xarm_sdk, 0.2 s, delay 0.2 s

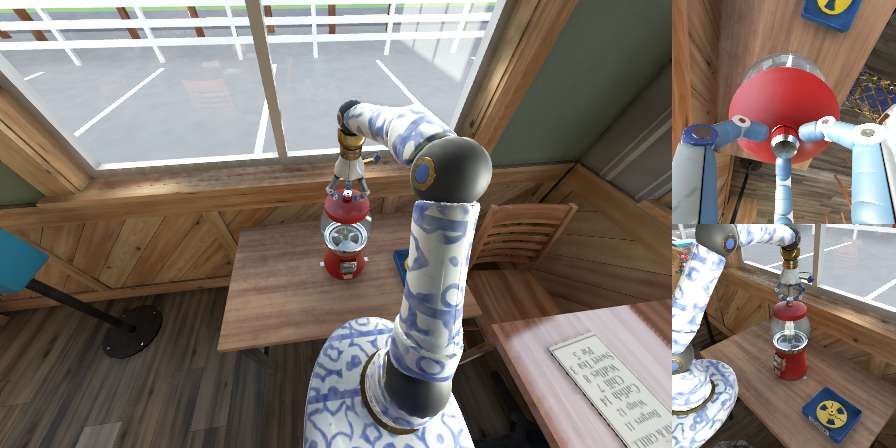R 557 37 398, -1 1 -100, -97 22 1, 37, tips 0 -26 132, 23 13 132, -23 13 132. Base. Head -7 49. Camera 18 142 884, 66 -8 -75, -12 -99 0
arm.set_servo_cartesian([556.9, 37.1, 398.4, 179.5, 0.4, -102.8])
arm.set_gripper_position(219)
arm.move_thumb(0.0, -26.5, 132.2)
arm.move_index(22.6, 13.0, 132.2)
arm.move_middle(-23.1, 12.9, 132.3)
base.move(0.0, 0.0, 0.0)
head.move(-7.0, 48.6)

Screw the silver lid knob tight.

arm.set_servo_cartesian([557.3, 37.3, 398.6, 180.0, 0.5, -105.6])
arm.set_gripper_position(144)
arm.move_thumb(0.0, -20.4, 130.3)
arm.move_index(15.7, 9.1, 129.4)
arm.move_middle(-15.6, 9.4, 129.6)
base.move(0.0, -0.1, 0.0)
